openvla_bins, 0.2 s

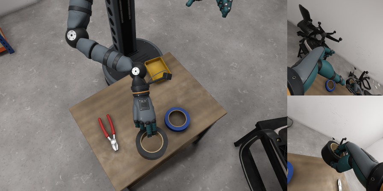R 24 126 783, 6 74 67, 16 66 -74, 16, tips 16 32 124, 23 64 125, 7 62 126, -10 43 56, -22 42 51. L 204 -284 671, -29 95 -11, -95 -26 17, 96, tips 15 12 123, 21 -106 124, 4 -106 125, -13 -107 122, -28 -104 102. Camera 900, 0 -47 -88

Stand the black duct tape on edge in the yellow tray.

128 124 121 128 128 128 3 128 128 128 128 128 128 128 128 128 128 128 128 128 128 128 128 124 121 128 128 128 255 128 128 128 128 128 128 128 128 128 128 128 128 128 128 128
